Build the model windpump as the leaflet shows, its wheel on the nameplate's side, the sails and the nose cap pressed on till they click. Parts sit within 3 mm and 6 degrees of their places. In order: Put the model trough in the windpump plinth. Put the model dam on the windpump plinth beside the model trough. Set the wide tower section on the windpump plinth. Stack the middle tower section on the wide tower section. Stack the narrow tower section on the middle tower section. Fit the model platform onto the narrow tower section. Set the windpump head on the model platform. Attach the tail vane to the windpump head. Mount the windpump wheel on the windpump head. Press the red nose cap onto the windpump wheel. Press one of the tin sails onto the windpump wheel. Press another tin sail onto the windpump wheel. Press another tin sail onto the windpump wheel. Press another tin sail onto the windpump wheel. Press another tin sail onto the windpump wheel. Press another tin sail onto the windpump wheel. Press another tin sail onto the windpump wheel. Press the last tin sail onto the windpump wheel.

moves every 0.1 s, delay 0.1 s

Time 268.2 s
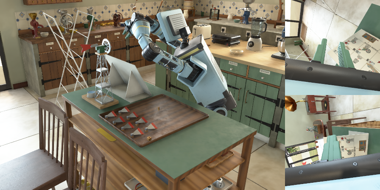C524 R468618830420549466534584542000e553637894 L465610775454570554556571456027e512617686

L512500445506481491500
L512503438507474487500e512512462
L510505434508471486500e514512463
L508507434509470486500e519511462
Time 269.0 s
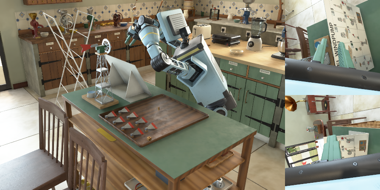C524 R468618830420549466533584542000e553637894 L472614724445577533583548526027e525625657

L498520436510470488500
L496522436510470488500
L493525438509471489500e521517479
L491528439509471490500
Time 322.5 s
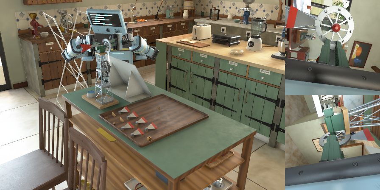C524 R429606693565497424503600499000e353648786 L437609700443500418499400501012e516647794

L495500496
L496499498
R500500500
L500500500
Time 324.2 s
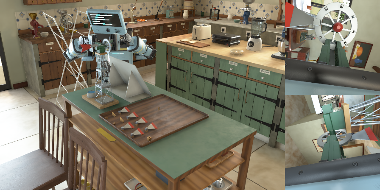C524 R431606693565497424503600498000e354648786 L434609698444500417498400501012e512646793

R511500509 L493500495
R514500510 L493500494
R514500511
R513500510
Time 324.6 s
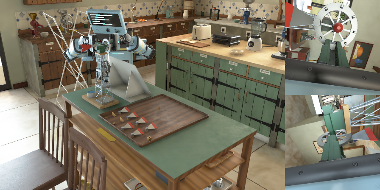C524 R431606693562497422504600498000e354648786 L434609697444501417498400500012e511645793

R509500507 L494500497
R505500504 L496500499
R502500501 L498500500499501500500
R499500499 L499500501
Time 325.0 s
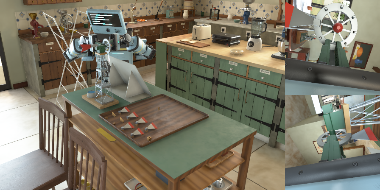C524 R431606694563496423503600498000e354648786 L434609697444500417498400501012e511646793

R498500498 L501500503
R497500497 L503500504
hold
hold
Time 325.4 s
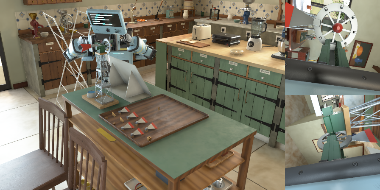C524 R431606693565497424503600498000e355648786 L435609698443500418498400501012e512646793

hold
R499500500
hold
hold
R499500500 L500499501
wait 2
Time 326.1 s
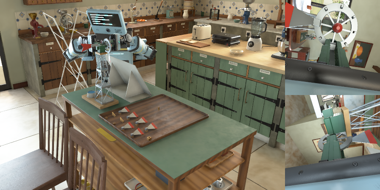C524 R430606693565497424503600498000e354648786 L435609698443500418498400501012e512646793

hold
L499500499
L498500499500500500510
L498500499500500500505
hold
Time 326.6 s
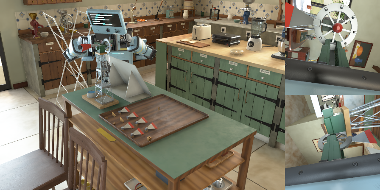C524 R430606693565497424503600498000e354648786 L434609698443500418498400501020e511646793

hold
hold
hold
hold
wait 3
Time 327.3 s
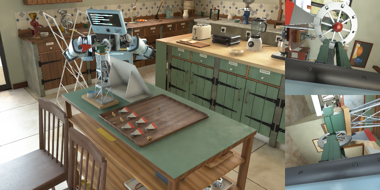C524 R430606693565497424503600498000e354648786 L434609698443500418498400501017e511646793

R490501509 L506500508
R479501518 L513500517500500499500
R469502525501500501500e459506512 L520501525502498496500
R467505532501500504500 L526503529504495492500e534494510
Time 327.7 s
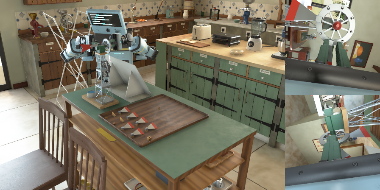C524 R423606699565497424503600499000e344650789 L439609704444502417496400500017e519647794

R468511543503500511500 L537506526508492483500e532481514
R473518553506500519500 L546509522512489476500e528471517
R478522559508500525500 L551509519514488472500
R482526559510500528500 L551508516515488471500
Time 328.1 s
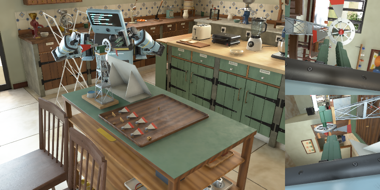C524 R411613721562518424478597505000e325648798 L458612714462530412467407483017e531637801

R487523550510499525500 L550505515516489471500
R491520536508499520500 L549504516517489471500
R495512519505500512500 L547503517518490472500
L543502517518491474500
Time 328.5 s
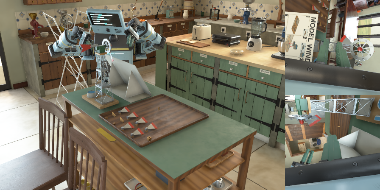C524 R406621737554542427452587515000e320642803 L479614721495559420437435456017e531625806

L532502514515492478500
R501500500 L521501510512494484500
L510500505507497491500
L503500501
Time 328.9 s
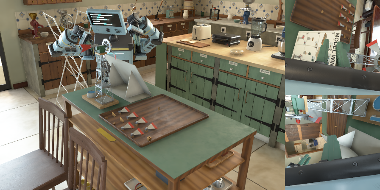C524 R407621737553543427451586515000e320642803 L489614725516571431429460442017e528619807

hold
hold
hold
hold
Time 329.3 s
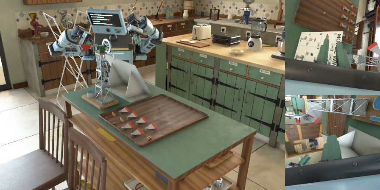C524 R407621737553543427451586515000e320641803 L490614725517571432429461441017e527618807

L499500500
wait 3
B499501497
B497503493
B495505488
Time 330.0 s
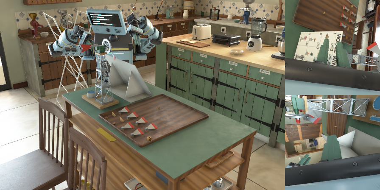C524 R406621737553543427451586516000e320641805 L488614725517571432429461442017e526618807

B493507483
B492509478
B490511473
B488513469
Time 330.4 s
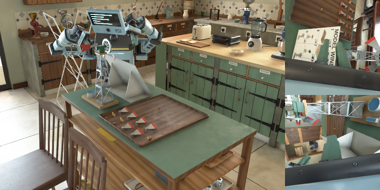C524 R401621742549543424452586518000e318641815 L482614725513571431425461446017e525618805

B486515464
B485517459
B483519454
B481521450
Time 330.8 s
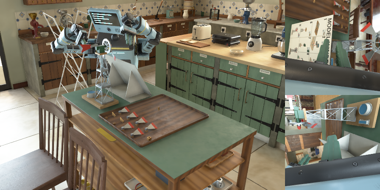C524 R391621753540543419455586524000e317641836 L470614727505571430420461455017e521618801

B480523447
B479525443
B478526439
B476528435
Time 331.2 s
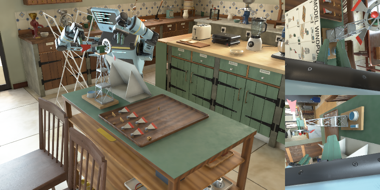C524 R379621771526543414459586531000e320641866 L453614732494571430413461468017e515618797

B475529431
B474530429
B473532426
B472533423
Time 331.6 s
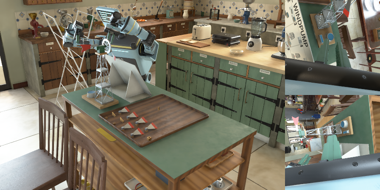C524 R368621795508543410466586538000e330641901 L433614742479571433409461487017e506618793

B472534421
B471535419
B470536417
B470537416
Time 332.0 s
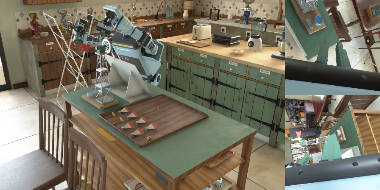C524 R362621826486543411477586545000e351641938 L412614759464571439408461509017e496618790

B470537415
B469537413
B469538412
B468538412
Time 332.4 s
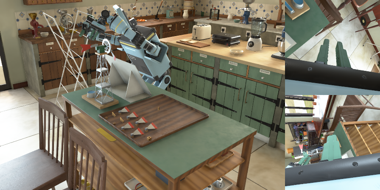C524 R364621859464543417489586550000e383641971 L395614782450571451414461532017e484618791

B468538412
B469538413
B469538413
B469538413
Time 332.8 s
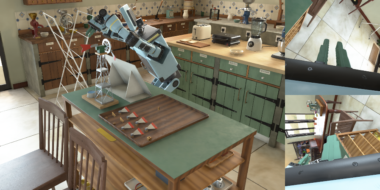C524 R375621891444543430502586551000e422641994 L385614809439571466425461554017e473618794

B470537415
B470536417
B470535418
B471534419
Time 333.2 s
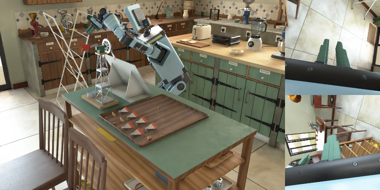C524 R393621919428543446515586549000e464641999 L382614836432571482441461571017e463618800

B472534422
B473533424
B474531427
B475530430
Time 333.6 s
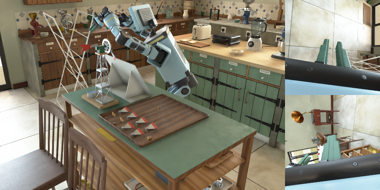C524 R415621939417543465526586544000e504641999 L385614861430571499459461583017e456618807

B475528433
B476527437
B478525441
B480524444
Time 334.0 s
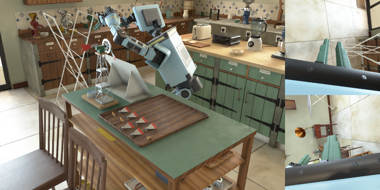C524 R438621952412543482534586538000e537641999 L393614882431571512476461589017e451618814

B481522448
B482520452
B483518456
B485516461
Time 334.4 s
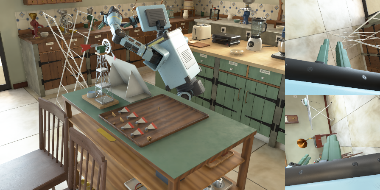C524 R456621959410543495539586532000e561641994 L401614896433571523490461592017e449618821

B487514466
B489513470
B491511474
B492508480
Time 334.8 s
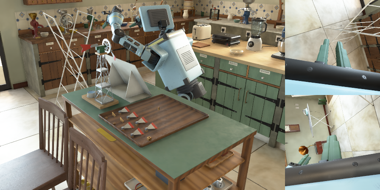C524 R469621962410543504543586528000e576641987 L407614905436571529499461592017e448618825

B494506485
B496504490
B498502495
B497502500
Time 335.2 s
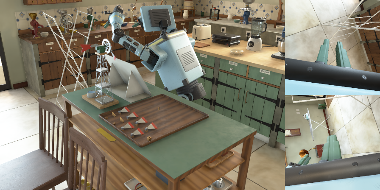C524 R474621963410543508544586526000e581641984 L411614908437571532503461592017e447618826

B493504504
B486509509
B479514513
B472518517
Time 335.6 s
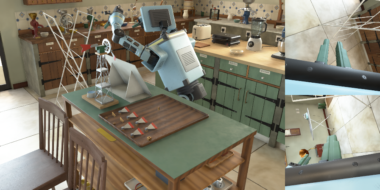C524 R473622957410543506543586527000e579641978 L411615902437571531501461592017e450618817

B465521521
B459525526
B455528529
B451530531
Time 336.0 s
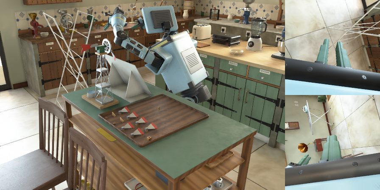C524 R472621933410543500541586530000e576641960 L414614873435571527495461592017e459618790

B446532533
B443534535
B442535536
B440536537
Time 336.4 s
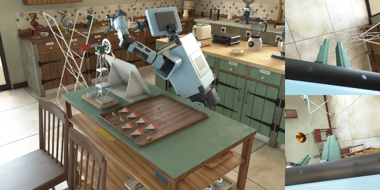C524 R474621897410543491538586534000e575641934 L421614831432571520486461591017e475618752

B440536538
B440536538
B442535536
B444533534
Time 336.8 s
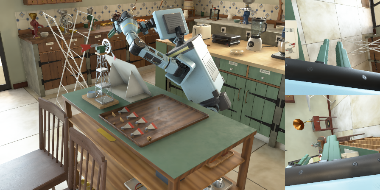C524 R478621862412543482535586538000e575641912 L433614792431571513477461589017e492618723

B448531533
B452529531
B456527528
B461524524
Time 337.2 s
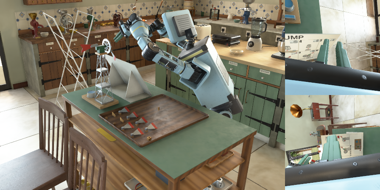C524 R487621828414543474531586541000e578641888 L449614753430571506468461586017e514618691

B468520520
B474516516
B481512512
B488508508
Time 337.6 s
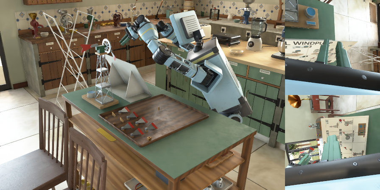C524 R494621806416543468528586543000e581641872 L461614730429571502463461584017e529618672

hold
hold
hold
hold
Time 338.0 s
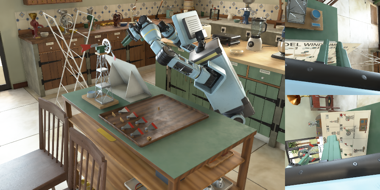C524 R495621802416543467527586543000e582641869 L463614725429571501462461584017e533618668

hold
hold
hold
hold
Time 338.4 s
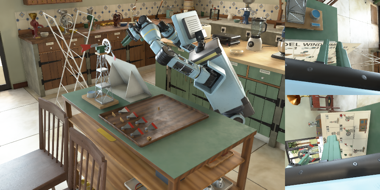C524 R495621802416543467527586543000e582641869 L463614725429571501462461584017e533618668

L504509484500499497514
L509518467501498494500
L510526452501498492500
L510529446501498492500
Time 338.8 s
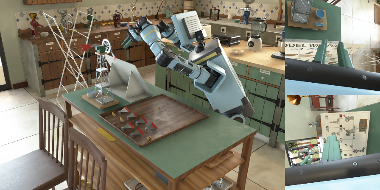C524 R495621802416543467527586543000e582641869 L465619716433575500458462583031e533622657

L510530443500498492500
L509530443500498492500
L508530442499498492500
L506530442499498492500
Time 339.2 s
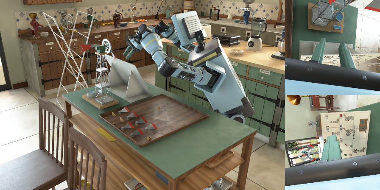C524 R495621802416543467527586543000e582641869 L469632692442582499452467581031e538632637

L505529442499499492500
L505529442499499493500e522516466
L504529442499499493500
L503528442499499493500
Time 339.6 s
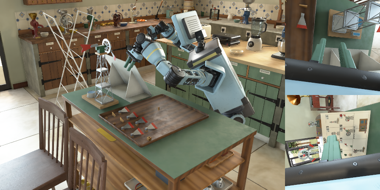C524 R495621802416543467527586543000e582641869 L472645666451587496447474581031e547640623

L502528442498498493500
L501529442498498493500
L501530442498499494500
L501529442498499494500
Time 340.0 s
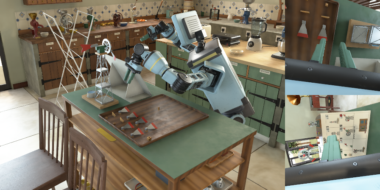C524 R495621802416543467527586543000e582641869 L472656644460591494444481580031e553645616

L500530442497499494500
L499531443497499494500
L498533444497499494500
L497534446497499494500
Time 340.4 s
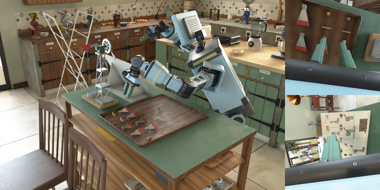C524 R495621802416543467527586543000e582641869 L472670617470595490441489580031e559651611

L497537448497499495500e500504500
L496539453496499495500e496504503
L495536465497499496500e493505504
L494530480498499498500
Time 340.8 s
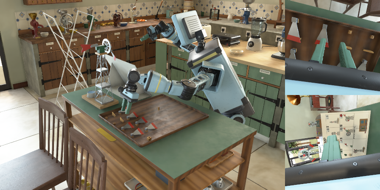C524 R495621802416543467527586543000e582641869 L471687595478597485440498580031e557653612

L496517492
L499506498499500500500
hold
hold
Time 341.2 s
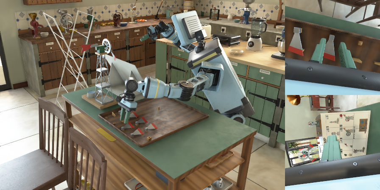C524 R495621802416543467527586543000e582641869 L470693591479597484439500579031e557654612

L499500500
hold
L498506498
L496517495500500499500
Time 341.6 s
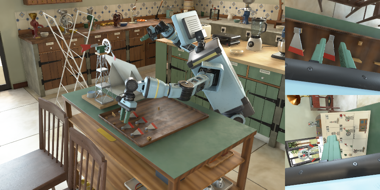C524 R495621802416543467527586543000e582641869 L470693591479596484439500579031e557654612

L495524494
L494522495
L496515497
L499507499
